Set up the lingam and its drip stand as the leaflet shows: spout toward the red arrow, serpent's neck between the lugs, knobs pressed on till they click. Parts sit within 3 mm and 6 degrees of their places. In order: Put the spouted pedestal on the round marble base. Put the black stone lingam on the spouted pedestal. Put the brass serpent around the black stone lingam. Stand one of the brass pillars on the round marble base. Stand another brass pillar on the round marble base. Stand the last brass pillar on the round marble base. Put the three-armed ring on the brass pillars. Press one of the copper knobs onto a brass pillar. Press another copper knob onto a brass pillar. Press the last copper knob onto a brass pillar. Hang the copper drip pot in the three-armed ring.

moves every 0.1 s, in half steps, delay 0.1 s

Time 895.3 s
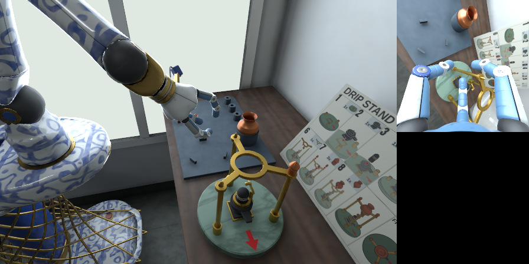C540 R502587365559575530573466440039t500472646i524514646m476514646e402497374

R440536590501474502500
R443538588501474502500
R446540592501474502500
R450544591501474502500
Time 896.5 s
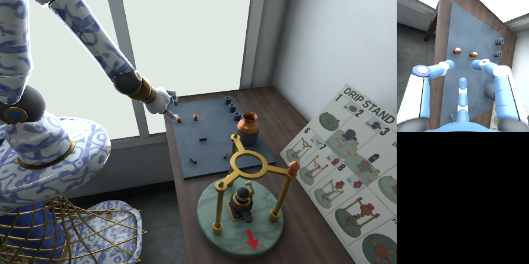C540 R474619423535575556593467486039t500472646i524514646m476513646e414502388

R507534524
R503520512
R503510505
hold
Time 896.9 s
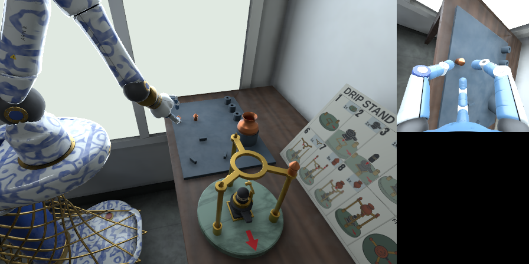C540 R475625428533575557594468488039t500472646i524514646m476513646e419505391

R501500502
hold
hold
hold
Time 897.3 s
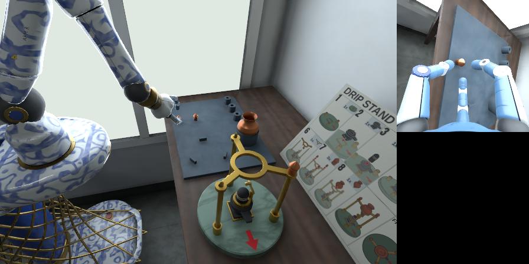C540 R476626428533575557594468488039t500472646i524514646m476513646e419506391

R503508505499498498500i499500500
R508518512t500506498i493496497m507496497
R511528519t500502500i498499500m501499500
R512532521t500502499i497498499m503498499
R509528518t500507498i491495497m509495497
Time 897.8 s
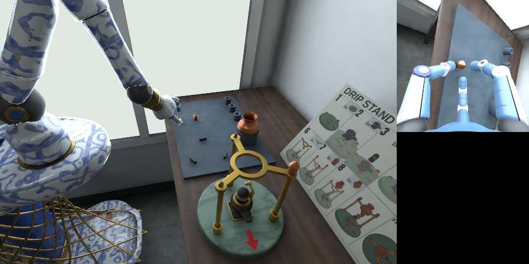C540 R477629430533575557594467489031t500476645i520512645m480511645e423508394

R506520513t500503501i498499501m502499501
R502510506500500500500t500504499i495497498m505497498
Rt500510496i487493494m513493494
Rt500499501i503501502m498502502
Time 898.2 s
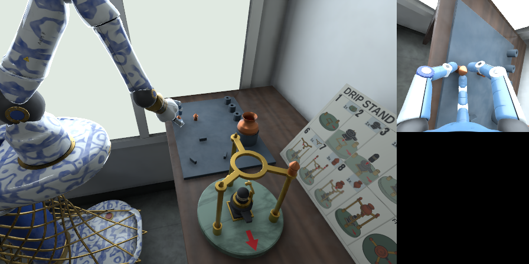C540 R479634433533575557594467489023t500479646i516510645m483509645e427512397

Rt500495502i505503503
Rt500502500i496498499m504498499
Rt500513495i483490491m517490491
Rt500519491i476487485m523486485
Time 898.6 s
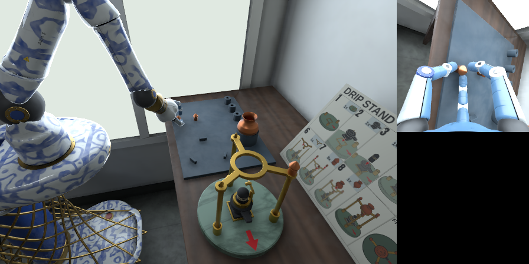C540 R478634433533575557594467489023t500479646i516509646m484510646e427512397

Rt500499500i499500500m501500500
Rt500507497i491495495m509495495
Rt500514493i482490489m518491489
Rt500517491i479488486m521489486
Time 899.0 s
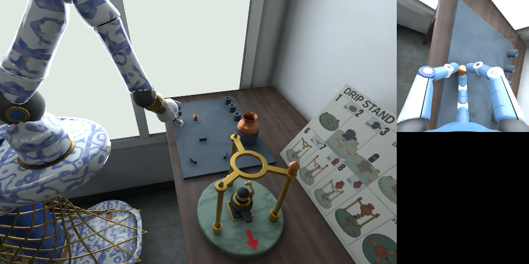C540 R478634433533575557594467489016t500482645i513507645m487507645e427512397

Rt500516492m520489487
hold
hold
R503484491500502500500
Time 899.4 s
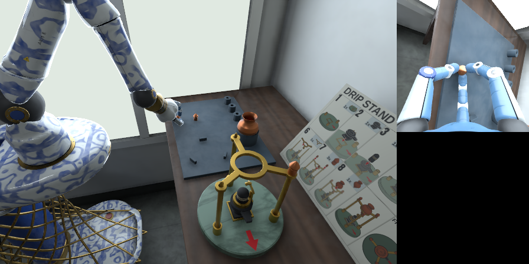C540 R478634433533575557594467489014t500483645i513507644m488507644e427512397

R506468479500506500500
R511456455500510500500
R518452433500516500500
R522448413500520500500
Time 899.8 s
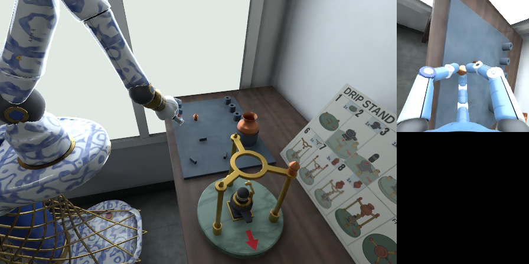C540 R480627427536575555593467484014t500483645i513507644m488507644e423508393

R523448405500522500500
R525448401498524501500
R527450400498524501500
R525450401498524501500
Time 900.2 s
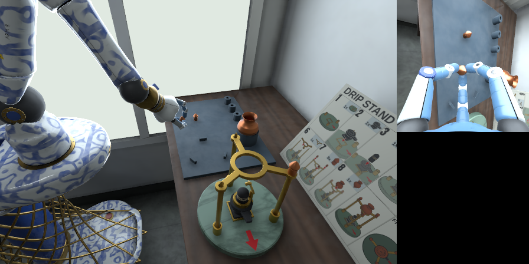C540 R485616406544575548589467469014t500483645i513507644m488507644e414502384

R525450401500526500500
R527450400500528500500
R527452400498528501500
R527450400498528501500
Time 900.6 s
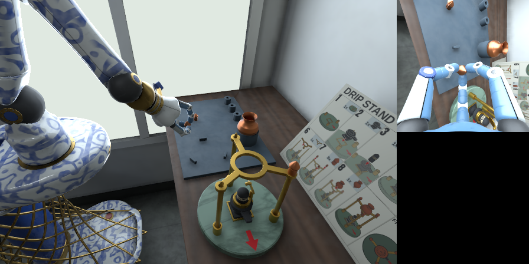C540 R490606385553575539582468453014t500483645i513507644m488507644e406499378

R525450401500528500500i480488487m520490488
R525450401500526500500
R525452401498526501500
R527452403498528501500
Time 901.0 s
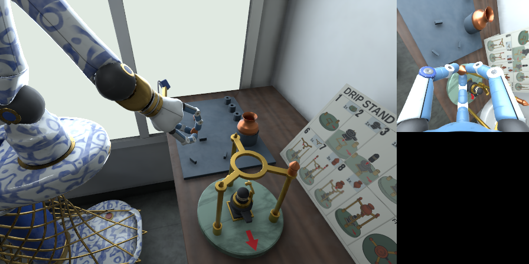C540 R495595364558576529572468438014t500483645i513507644m488507644e402497374

R525450401500528500500
R525450401500526500500
R527452400497526499500
R528454402497524499500
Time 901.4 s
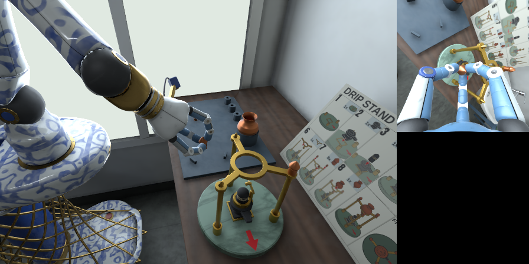C540 R501584340562577515557469424014t500483645i513507644m488507644e404498372

R527456403500524500500
R524462410500520500500
R520472419499518498500
R516486441499512498500
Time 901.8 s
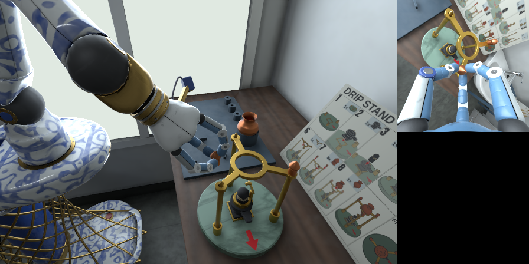C540 R506576320564577506545469416014t500483645i513507644m488507644e411500369

R511498462499508498500
R506506479
R501508494e511504505
R500510500e507502507
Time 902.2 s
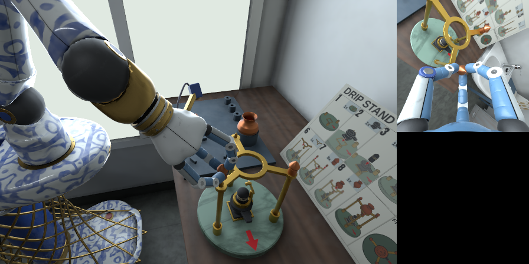C540 R507576315564577503542469415014t500483645i513507644m488507644e414502368

R499508503
R500504500
R500502500
hold
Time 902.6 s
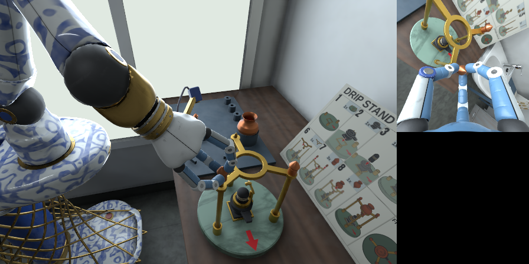C540 R507578315564577503542468415014t500483645i513507644m488507644e415502369

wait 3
R500500500
hold
hold
R501504502
R501508502499500503500
R501510502
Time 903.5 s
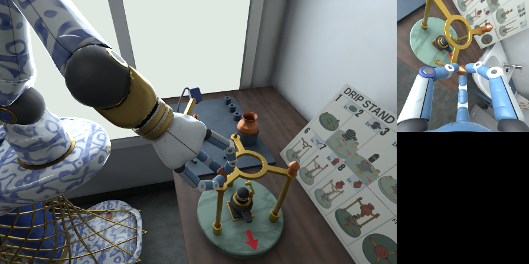C540 R507578315564577503542468415014t500483645i513507644m488507644e415502369

R500510500
R500512500
R500516500
R500522500
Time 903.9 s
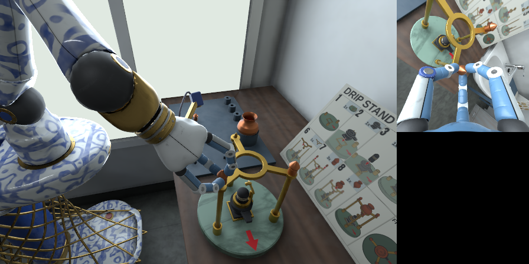C540 R507581315563577503542469415014t500483645i513507644m488507644e417503368

R499526498
R499524498
R500526500
R501524502m518488487
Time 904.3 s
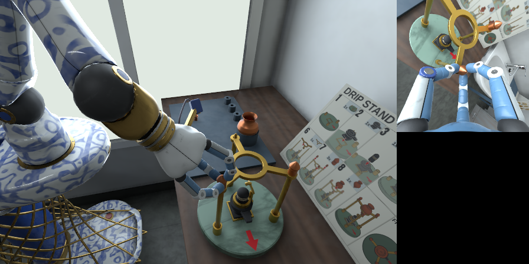C540 R507584315564577503542468415014t500485644i514508644m490508644e417503368

hold
R504522502
hold
hold
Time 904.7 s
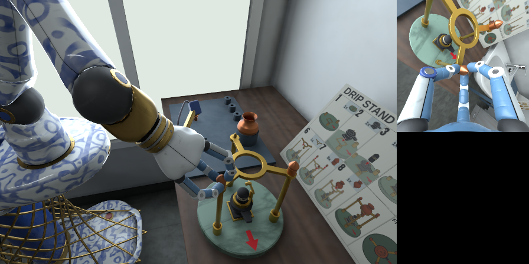C540 R507585315564576503542468415013t500486643i516509645m492508643e417503368

hold
R503510501
R503500501t500509495i482490490m512490492
R504500499t500503499i493496498m504497498
